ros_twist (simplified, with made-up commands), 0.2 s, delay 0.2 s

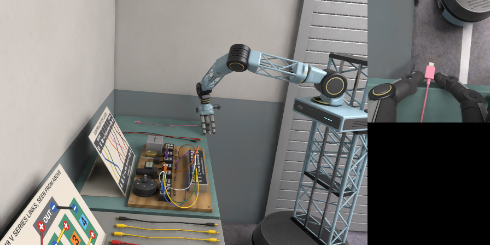R 450 -580 821, -14 10 -98, 34 94 5, 18, tips 0 -21 176, 30 124 157, 0 20 178, -30 125 157. Base. Camera 1511 1387 1612, -39 -86 -32, -92 38 8

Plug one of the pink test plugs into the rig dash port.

twist: {linear: {x: -0.010, y: 0.007, z: 0.032}, angular: {x: 0.02, y: 0.07, z: -0.02}}
gripper: {position: 0.000}
thumb: {thumb_x: 0.000, thumb_y: 0.051, thumb_z: -0.028}
index: {index_x: 0.000, index_y: -0.023, index_z: 0.020}
middle: {middle_x: 0.000, middle_y: -0.090, middle_z: -0.042}
ring: {ring_x: 0.000, ring_y: -0.028, ring_z: 0.024}
cmd_vel: {linear: {x: 0.000, y: 0.000}, angular: {z: 0.00}}
